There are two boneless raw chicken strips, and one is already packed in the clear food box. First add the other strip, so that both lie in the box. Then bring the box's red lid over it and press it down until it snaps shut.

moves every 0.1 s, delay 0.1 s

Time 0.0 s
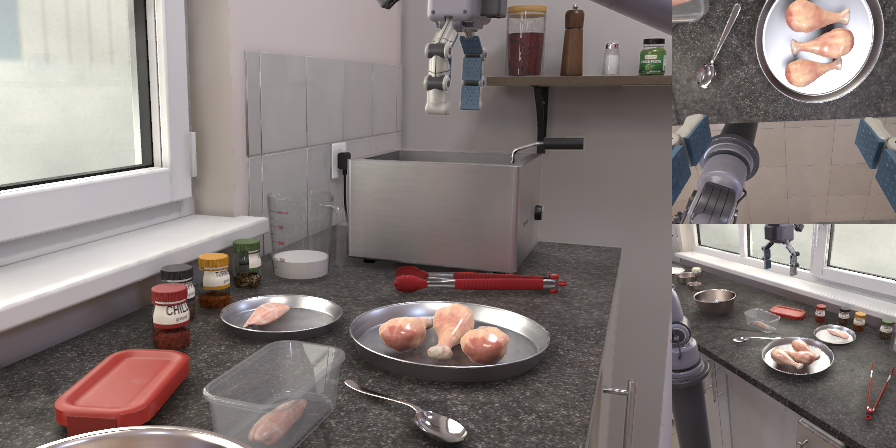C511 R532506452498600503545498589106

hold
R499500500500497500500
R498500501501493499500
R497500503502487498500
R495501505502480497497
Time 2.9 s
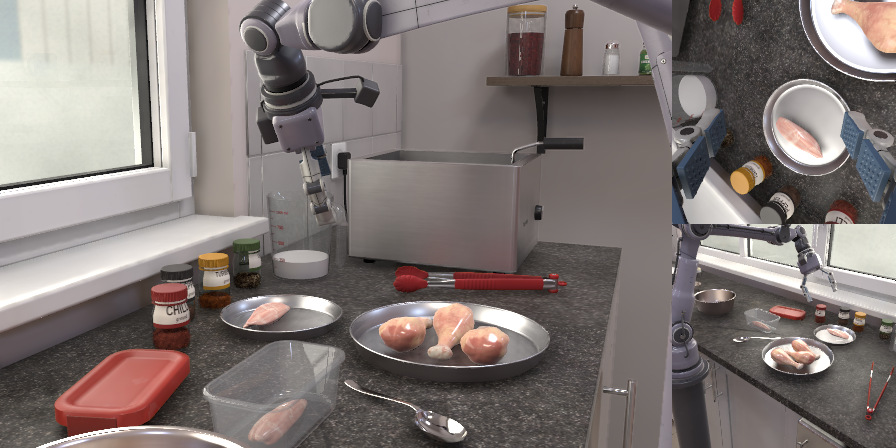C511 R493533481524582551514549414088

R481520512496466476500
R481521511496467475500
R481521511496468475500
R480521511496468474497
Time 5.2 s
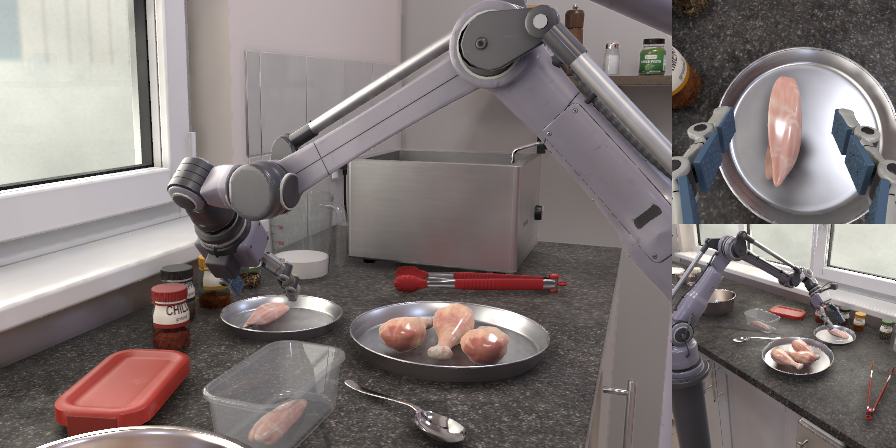C511 R473570495525570566594500465076

R501513502
R500507501
hold
hold
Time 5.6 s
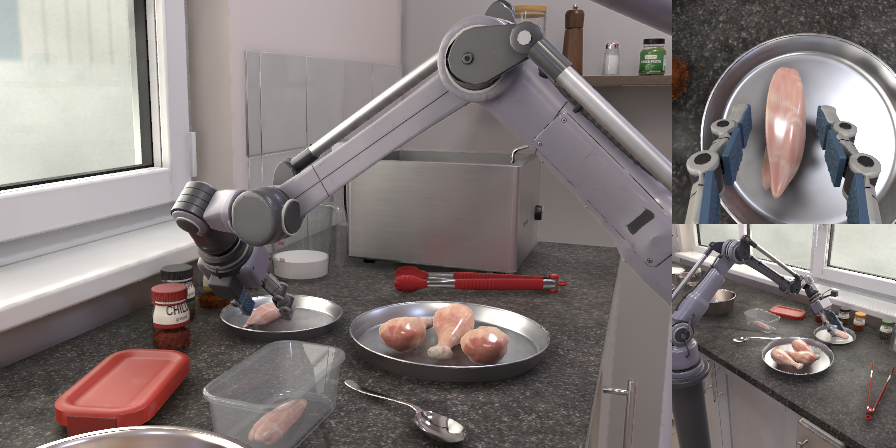C511 R473575496525570567594500465052

hold
R500500500500500500460
hold
hold
hold
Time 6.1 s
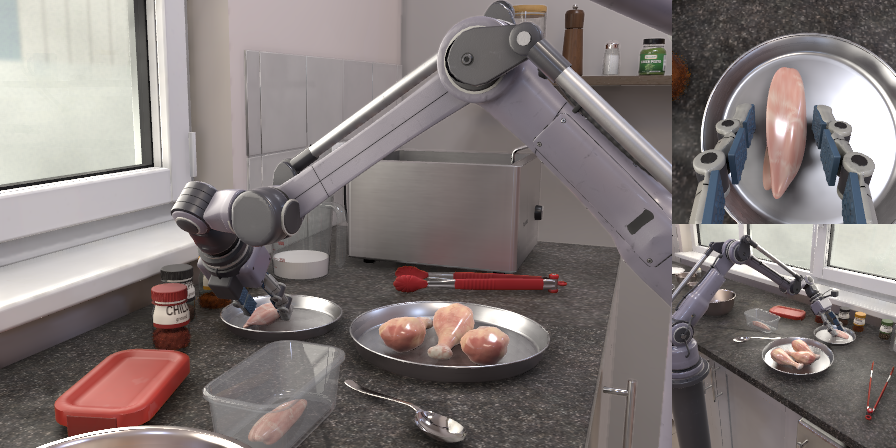C511 R473575496525570566594500465037

hold
hold
R500496499500500500497
R500489499
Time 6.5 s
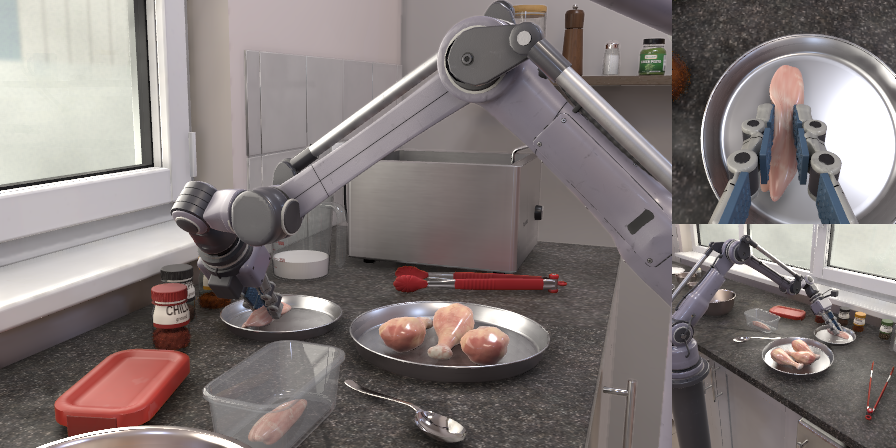C511 R473575496525570567594500465014

R501478494
R502467487
R502461479
R503460472
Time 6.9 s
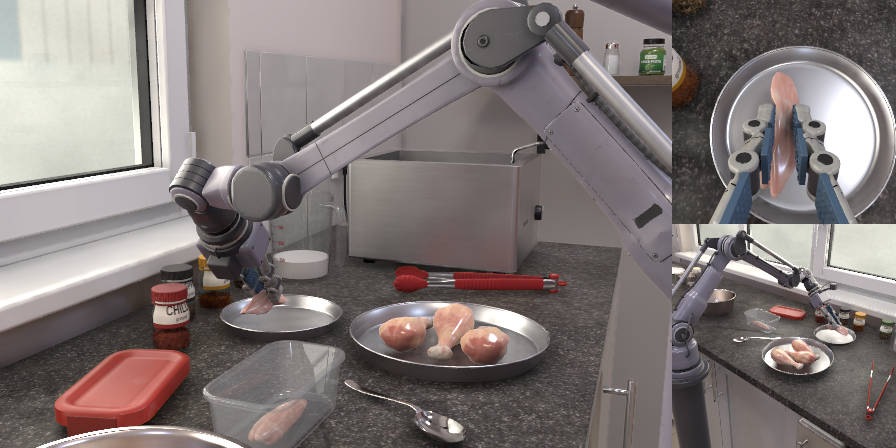C511 R474566493525570566594500465013

R504467464
R506479455
R506490450
R507497448
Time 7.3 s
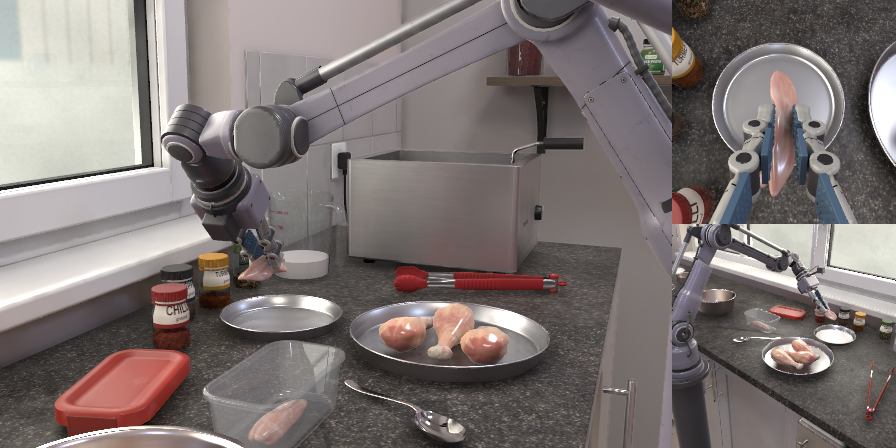C511 R475552478525571566594500465013

R507501447
R506502448
R506502448
R506502448
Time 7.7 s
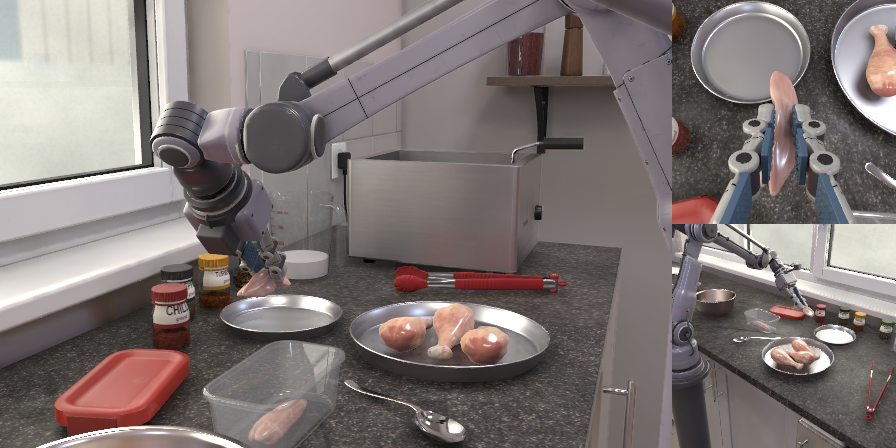C511 R478552455525570567594500465013

R506501447
R507501447
R506502450
R505502453
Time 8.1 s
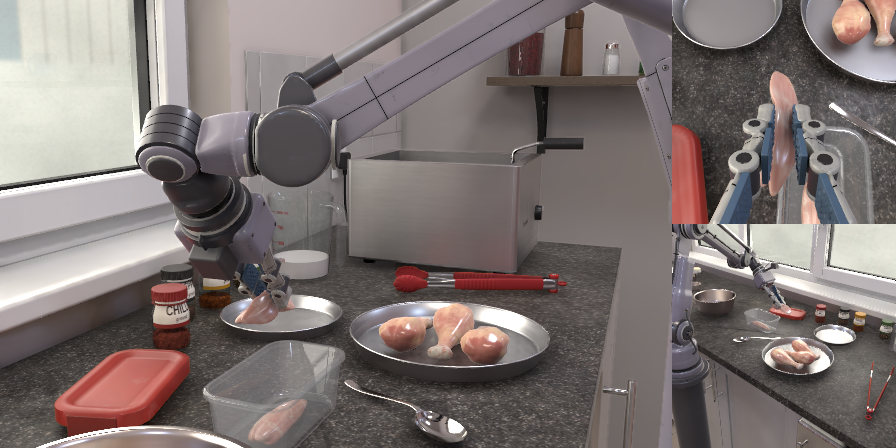C511 R481552432525570567594500465013

R504501461
R504501472
R502501484
R500500493
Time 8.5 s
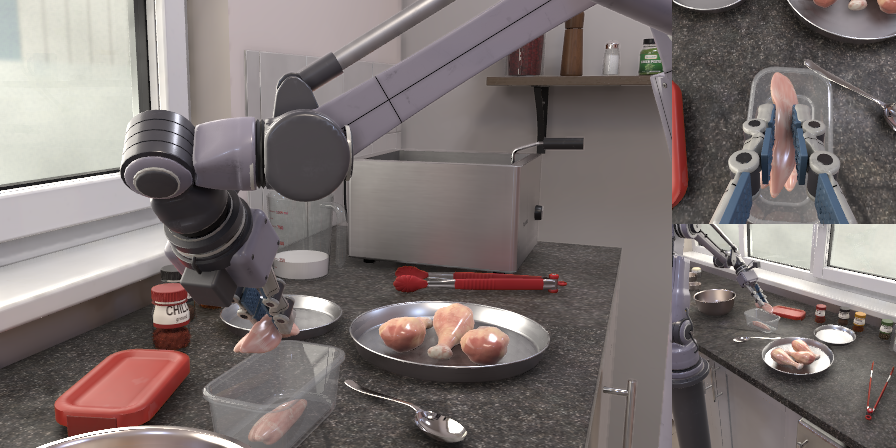C511 R483553415525570567594500465012

hold
hold
R500500501
hold
R500501501
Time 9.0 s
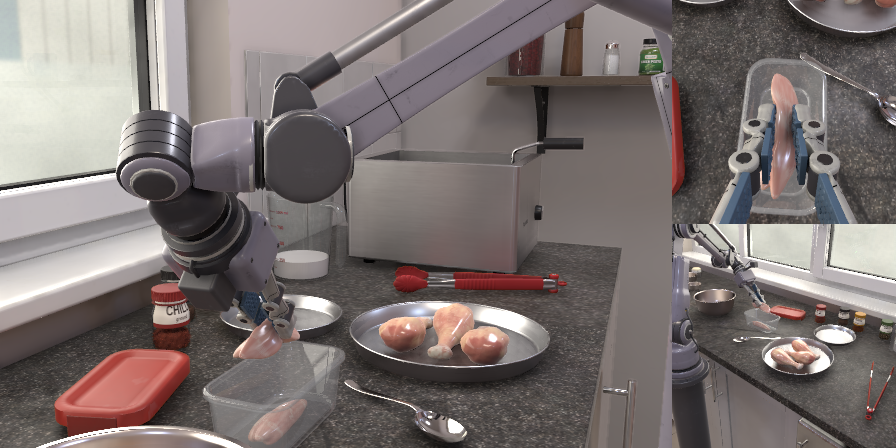C511 R483553413525571566594500465012

R501506503500501500500
R502513506500503500500
R503520507500503500500
R503526507500503500500
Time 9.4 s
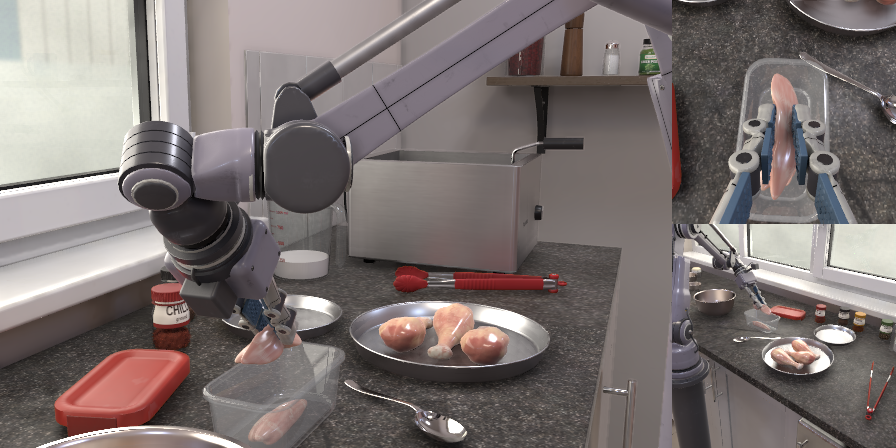C511 R483556414526571566593500463012

R502526505
R500523502
R500519500
R500514499
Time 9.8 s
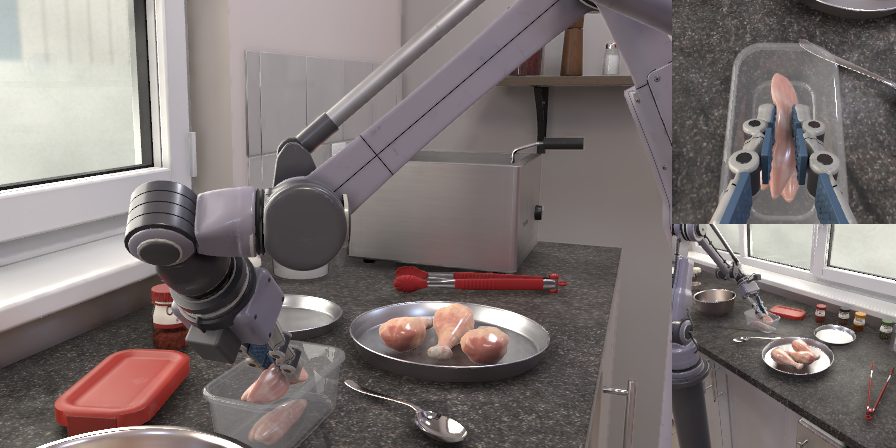C511 R484566416528570565592500460012

R500507499
hold
R500500500
hold
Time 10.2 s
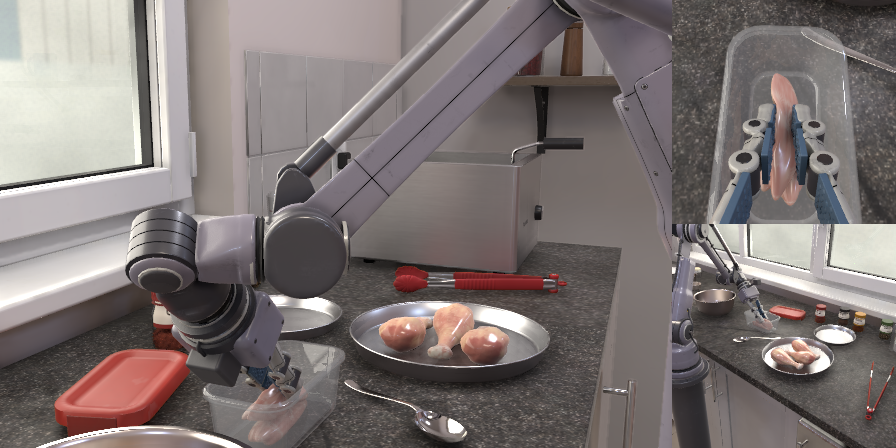C511 R484570416528570565592500460012

R500500500500500500522
hold
hold
hold
R500499500
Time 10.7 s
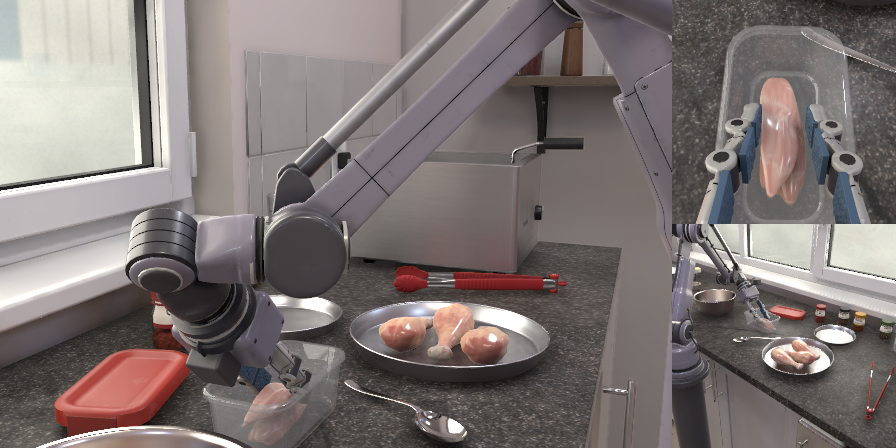C511 R484570416528570565592500460034

R500494500
R500487500
R500480500
R500474500
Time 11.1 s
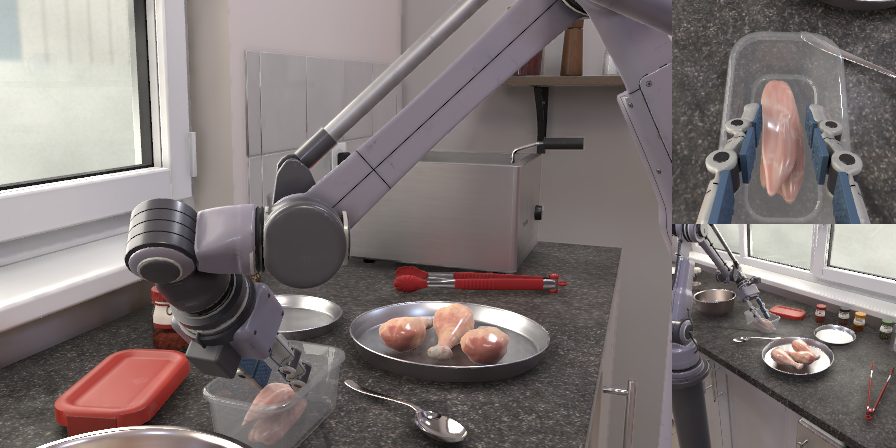C511 R484568416528570565592500460034

R500470500497500501500
R500469500495501502540
R500475501495501503540
R500482501496500502540
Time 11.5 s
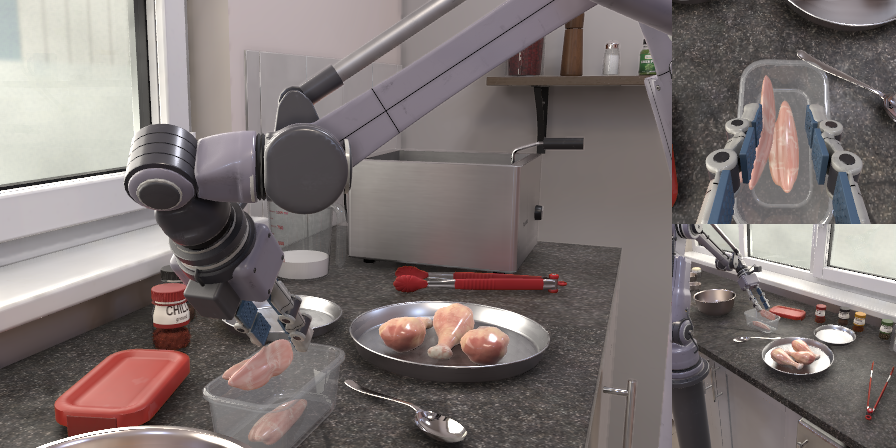C511 R484555416527574562592500460035

R501491501498500501540
R500498500499500500535
R500500500500500500500
hold
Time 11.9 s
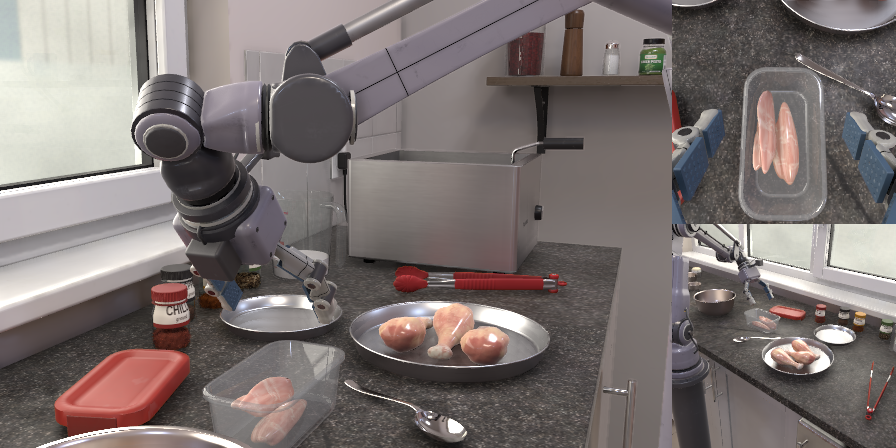C511 R484550416526577559591500460097

hold
hold
R493501502500499500500
R485502505500497500500
R475503509501495500500
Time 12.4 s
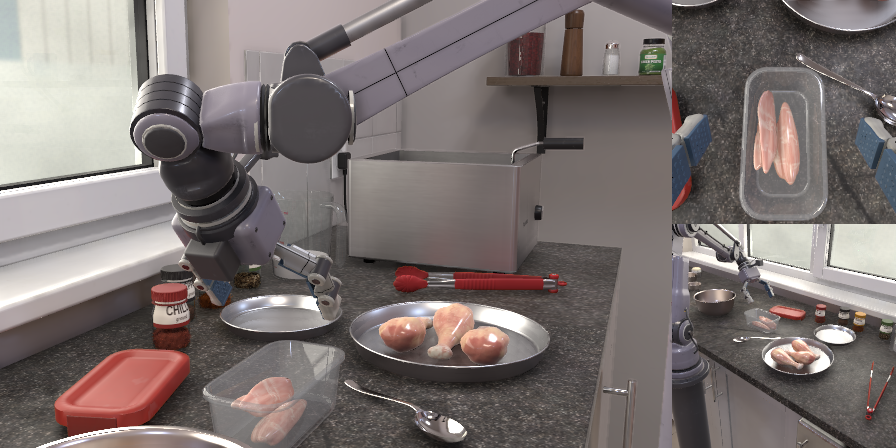C511 R483550417526577559592500460106

R467505512501494500500
R460506514501492500500
R456507516501491500500
R454509516501491500500
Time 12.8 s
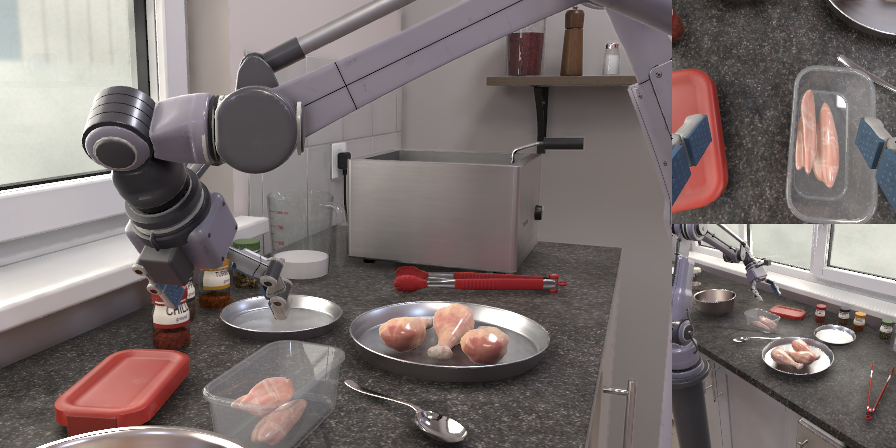C511 R469552422520576562595500469106

R455510516501491500500
R459510515501491500500
R464510513501493500500
R473508509501495500500
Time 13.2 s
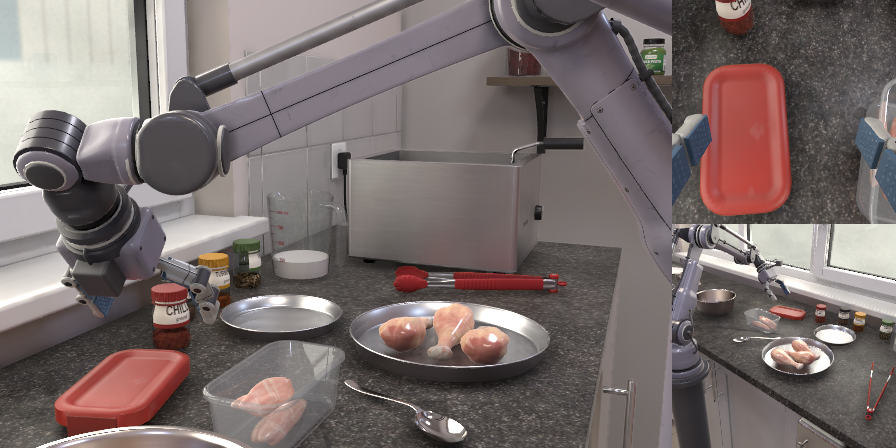C511 R450556429513575565598500481106

R482505506501496501500
R491502503
hold
hold
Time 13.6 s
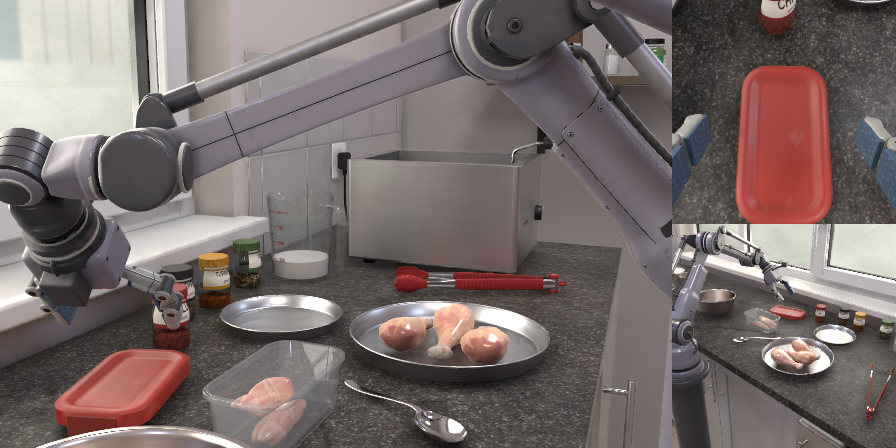C511 R442559432509574567599500487106

hold
R501508501500499500500
R501516502
R501524503
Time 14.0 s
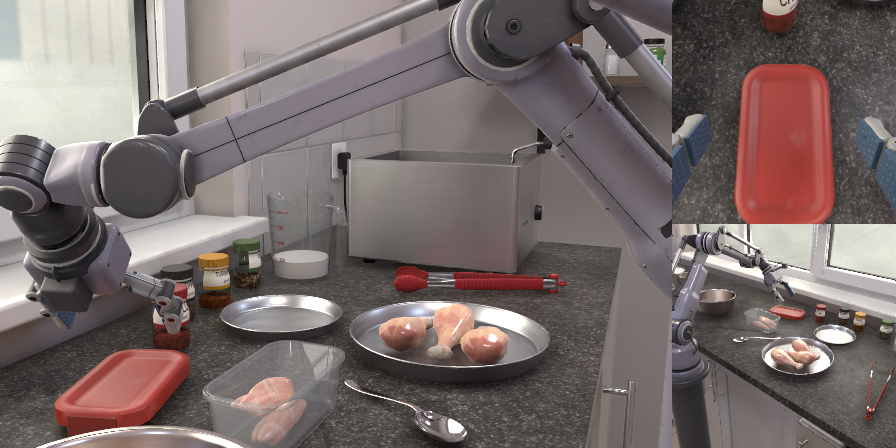C511 R442561432508574567599500488106

R502530503
R501528502
R500522501
R500518500
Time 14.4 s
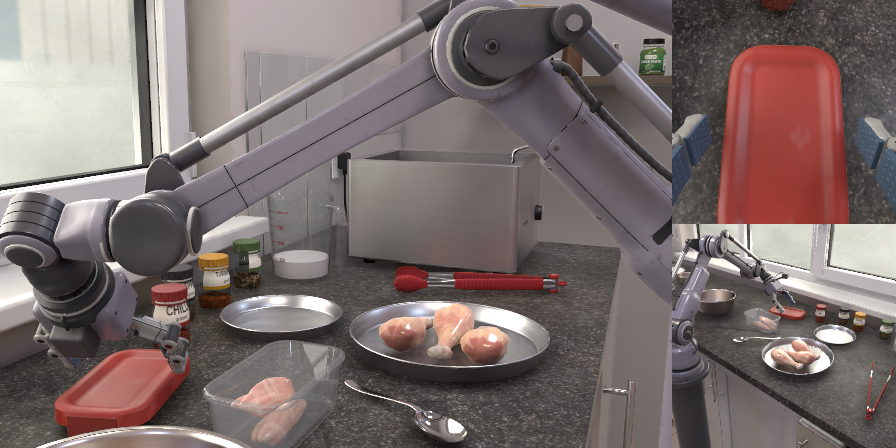C511 R442573433508574567599500488106

R500515500
R500509500
R500503500
hold
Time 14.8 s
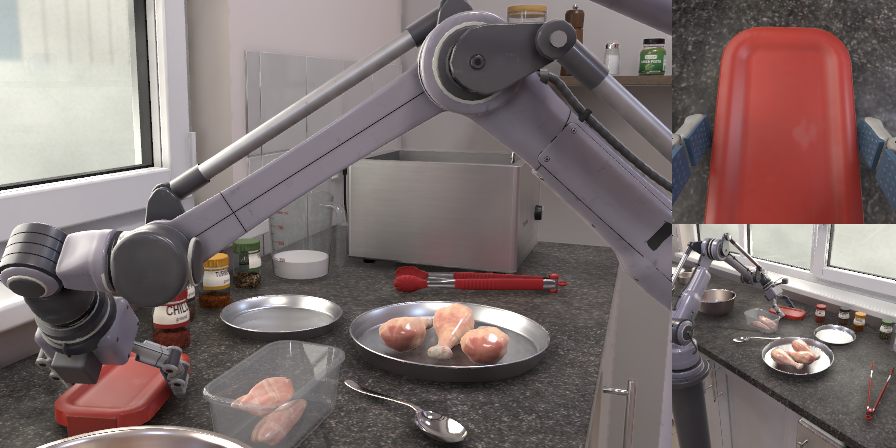C511 R442578433508574567599500488106

hold
R500500500500499500487
hold
hold
hold
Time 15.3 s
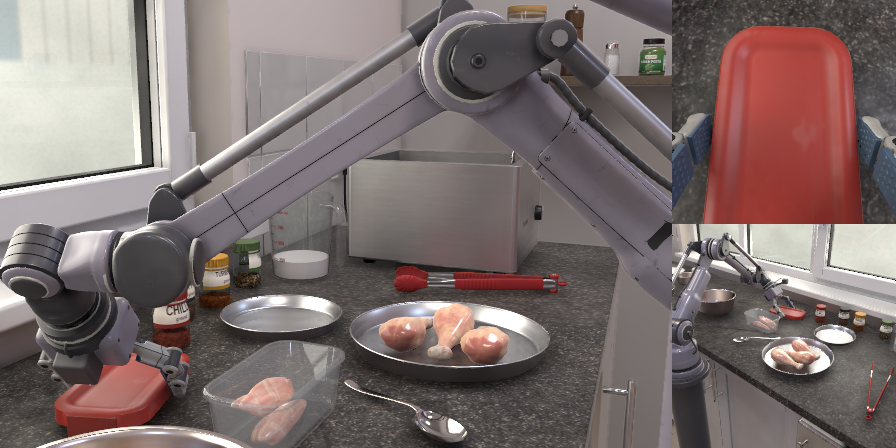C511 R442578433508574567599500488097

R500499500
R500492500499500500494
R501483500
R504473499499501500500
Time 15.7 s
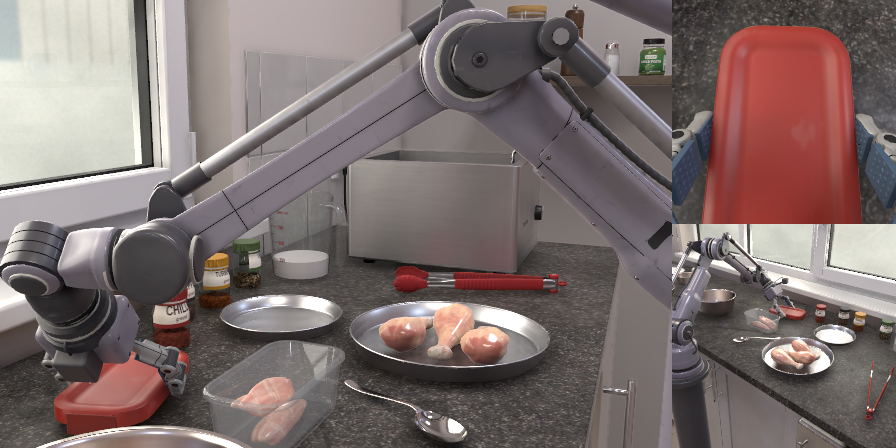C511 R442577433508574567599500488097

R508465497499502500500
R520465493497504500500
R533471490495506501500
R543480487494508502500
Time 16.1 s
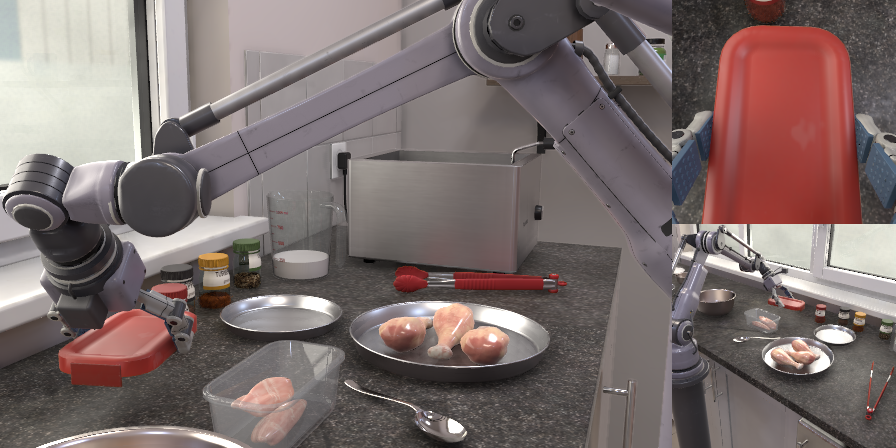C511 R447563431510576564599500485097

R547487486493510502500
R548491485492510501500
R547493485492509501500
R544497486492509502500
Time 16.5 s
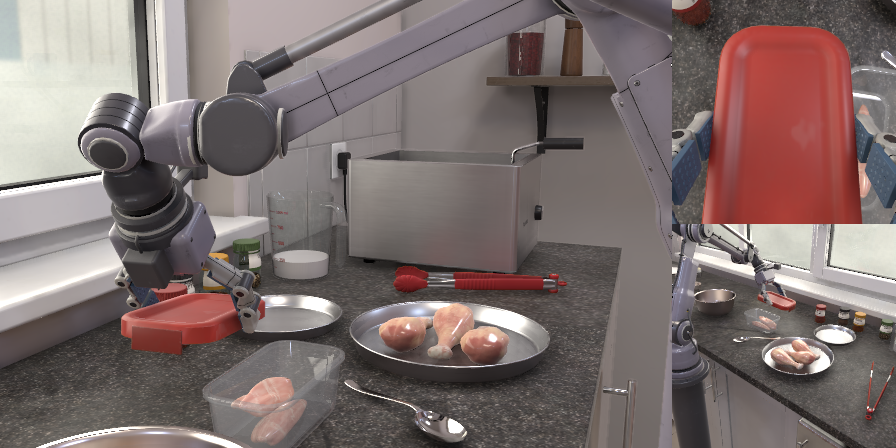C511 R466556425515583554596501473097

R539502488493508502500
R529504491495506501500
R519504494497504501500
R510503497
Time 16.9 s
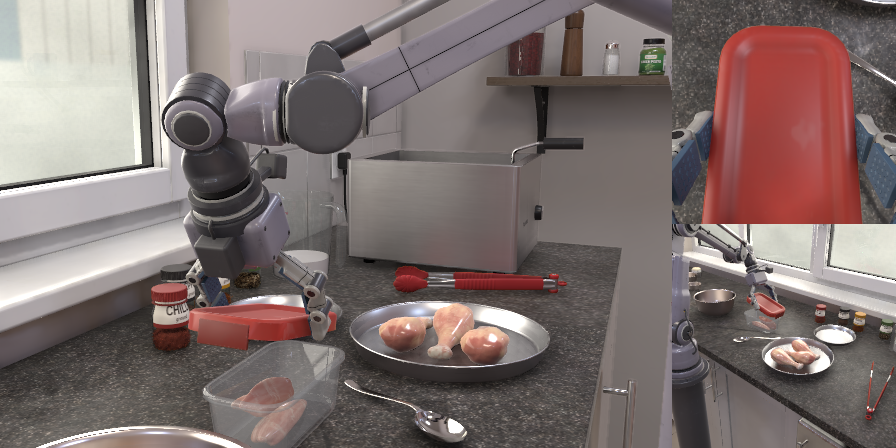C511 R483556420517588544593501462097

hold
hold
hold
hold
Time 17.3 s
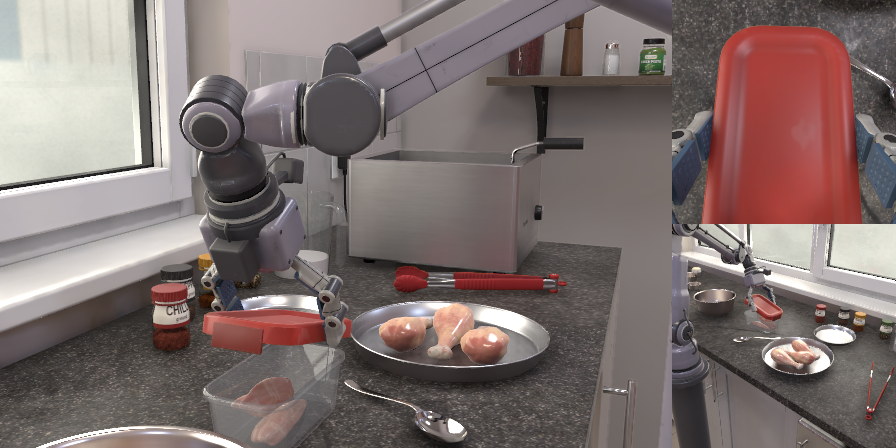C511 R485557419518589543592501460097

R500505500500500500490
R500510500
R500510500
R500507500
R499504498
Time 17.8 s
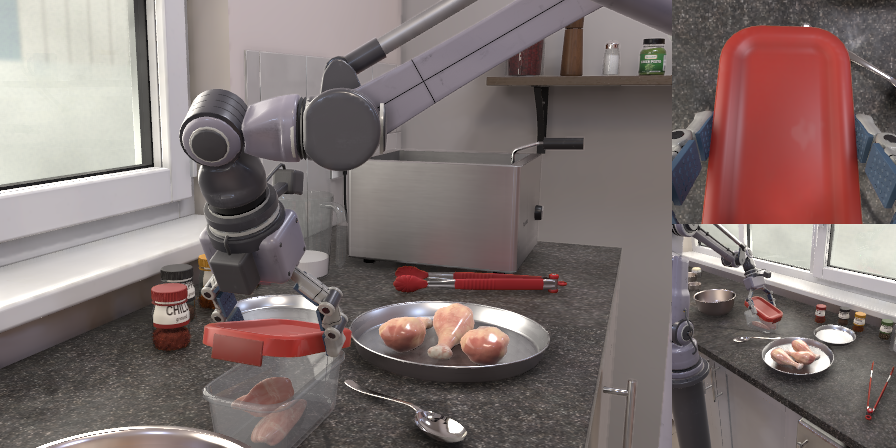C511 R485560419518589543592501460097

R498502496
R498502495501500499500
R498503495503500498500
R498505496505500498500
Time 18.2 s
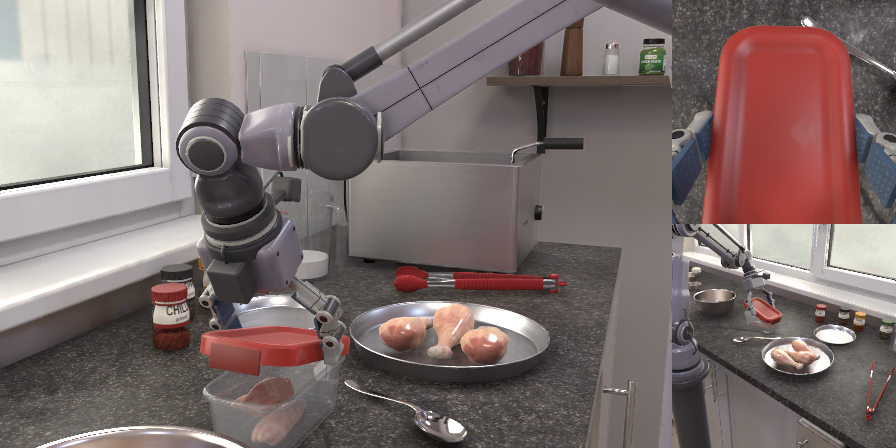C511 R485562418518588543592500460097

R498507497507500497500
R499508498509500496500
R499507498509500496500
R499506498508500497500
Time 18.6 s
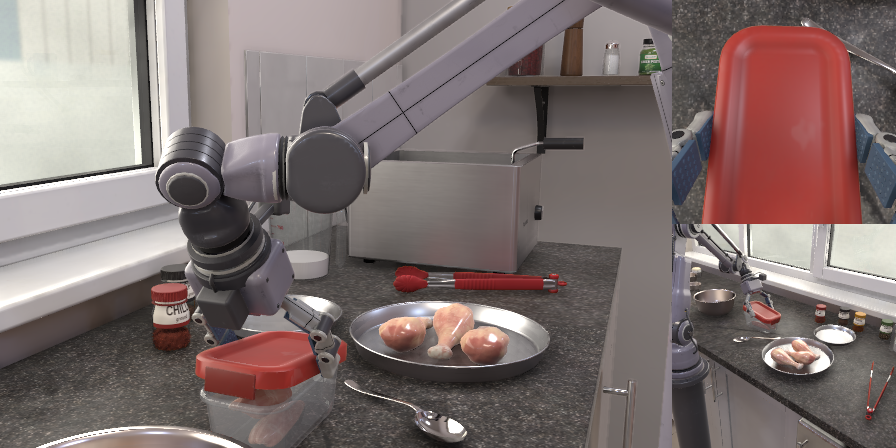C511 R484565417522582552592500460097

R500505499508500497500
R500504500506500497500
R500504500504500498500
R500505500
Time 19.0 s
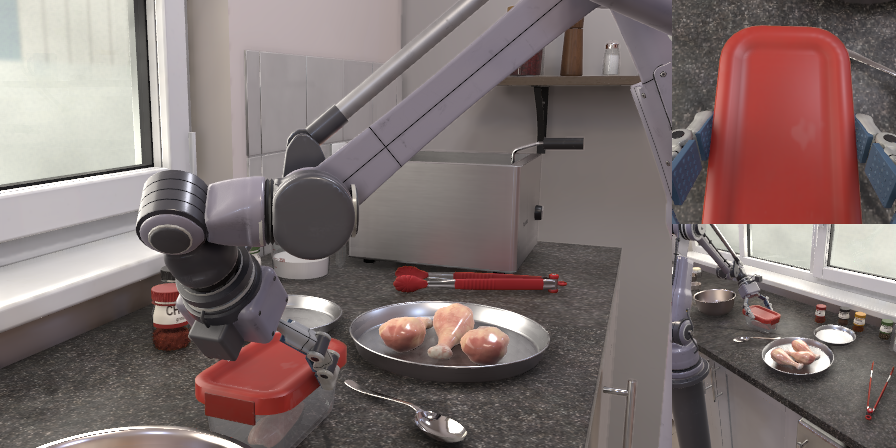C511 R484567416526575561592500460097

R500506500
R500508500
R500511500
R500513500
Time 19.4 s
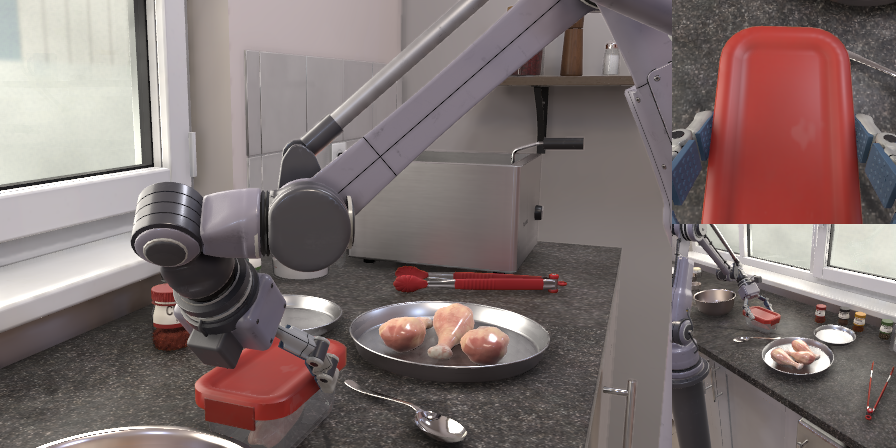C511 R484568416527573562592500460097

R500514500
hold
hold
R500508500
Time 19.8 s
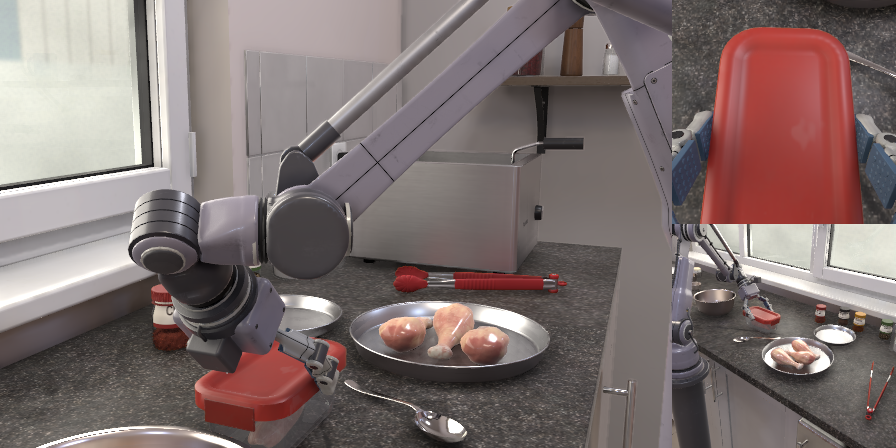C511 R484568416527572564592500460097

R500503500
R500499500
R500497500
R500496500
R500495500
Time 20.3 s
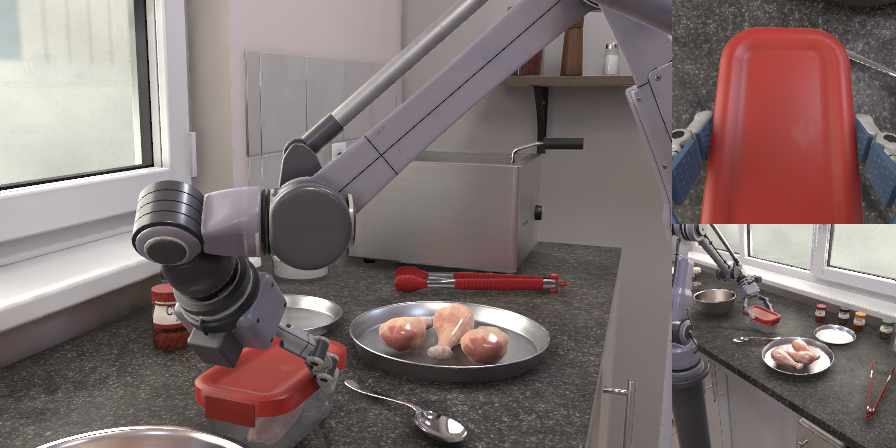C511 R484567416526574562592500461097

hold
hold
hold
R500502500
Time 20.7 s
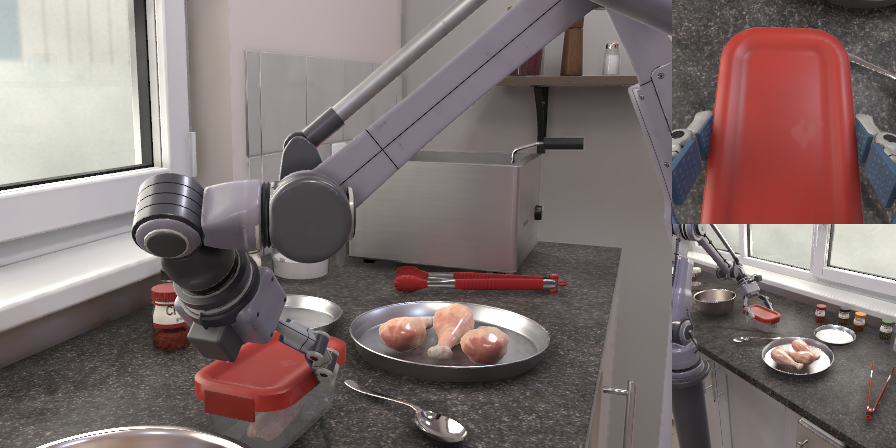C511 R484566416526574562592500460097

R500504500
R500504500
R500502500
hold
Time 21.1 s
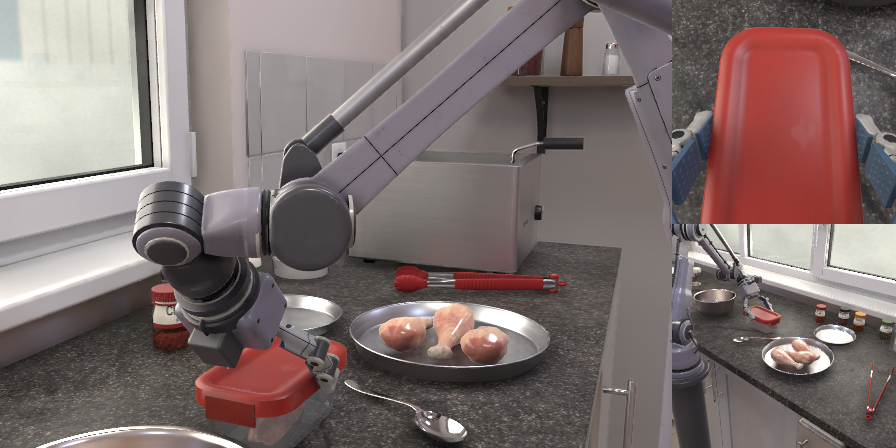C511 R484568416527573562592500460097

R499501500499500500510
hold
hold
hold
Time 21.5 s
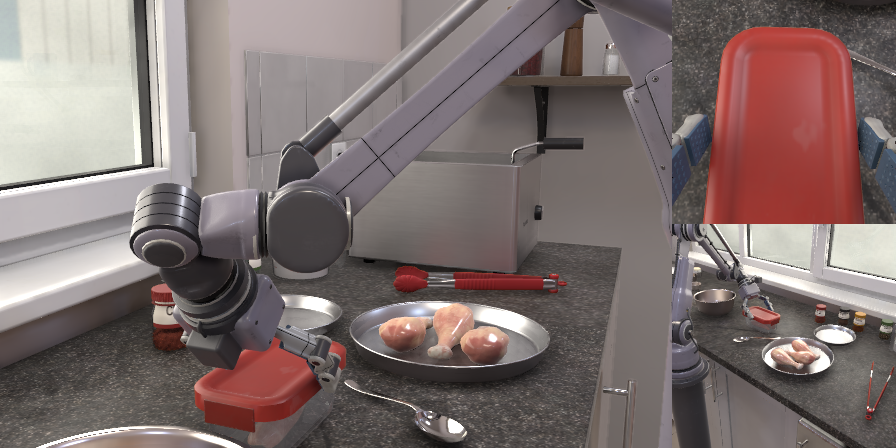C511 R484568416527574562592500460106

R501499500
R501493500
R500484499
R502474496
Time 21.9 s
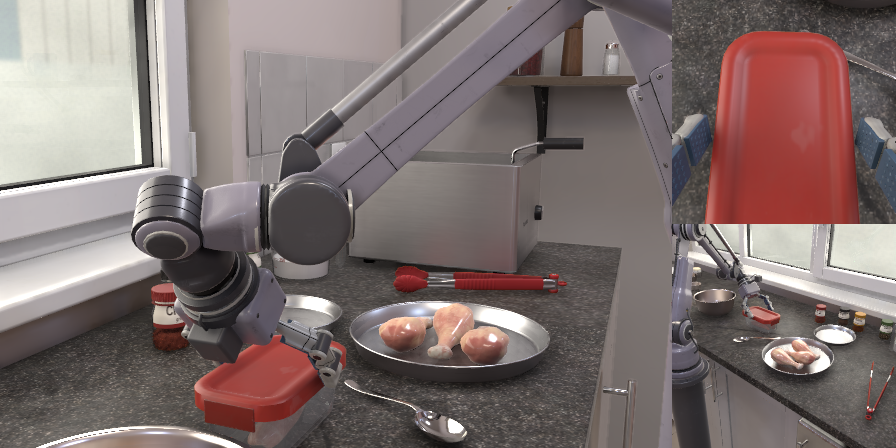C511 R484566416527574562592500460106

R504467492
R507465486
R509468483
R509475485
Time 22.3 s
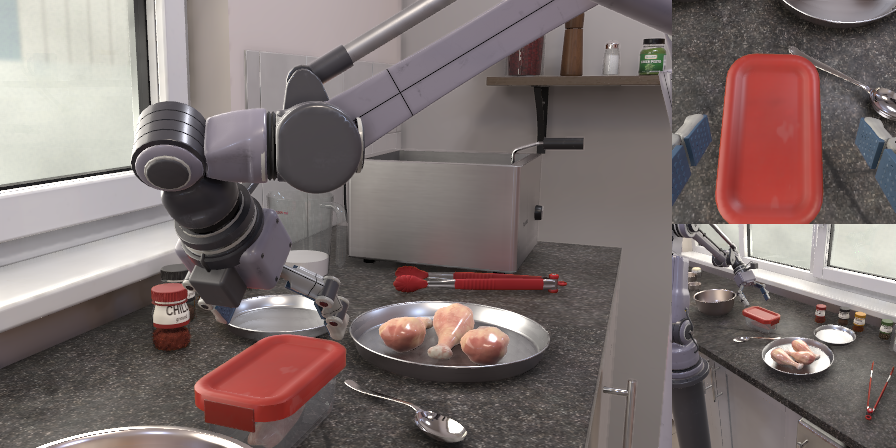C511 R486552412527574562592500460106

R506483489
R503491494
hold
hold
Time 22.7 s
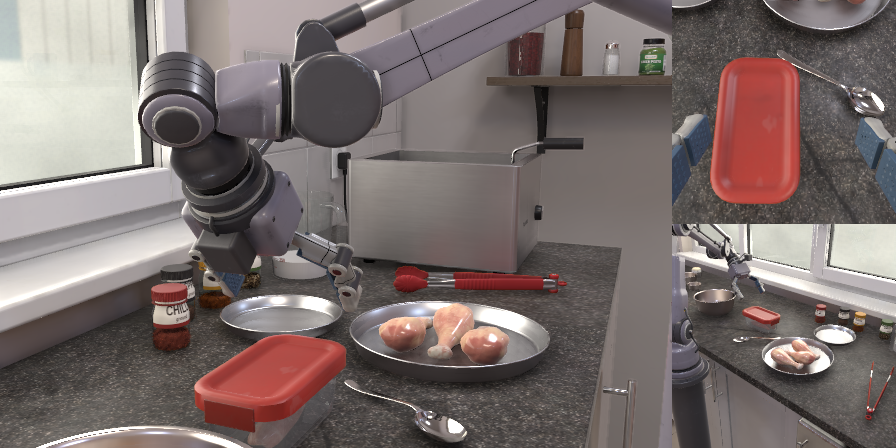C511 R488545408527574562592500460106

hold
hold
hold
hold
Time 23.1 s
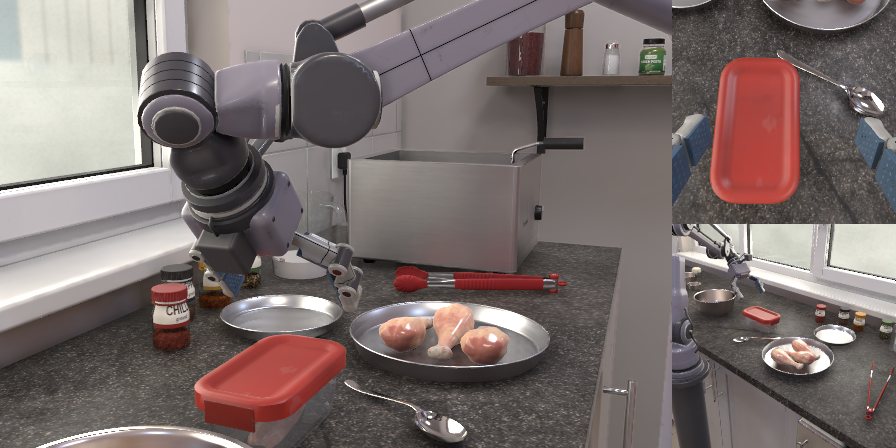C511 R488545408527574562592500460106

hold
hold
hold
hold
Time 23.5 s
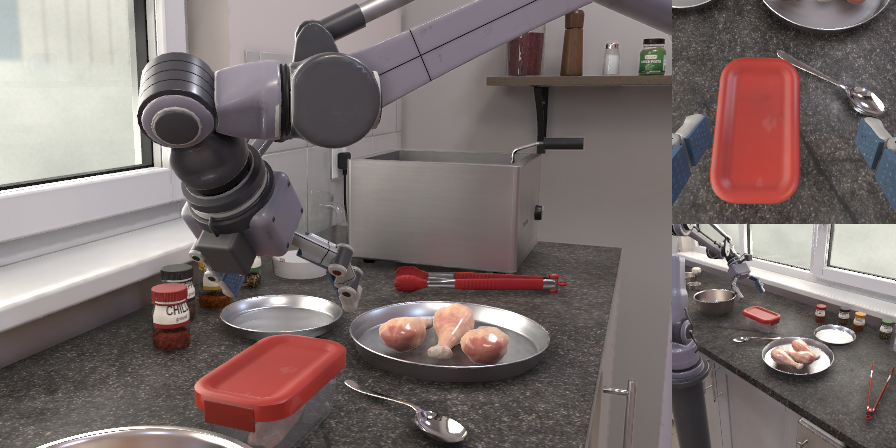C511 R488545408527574562592500460106

done
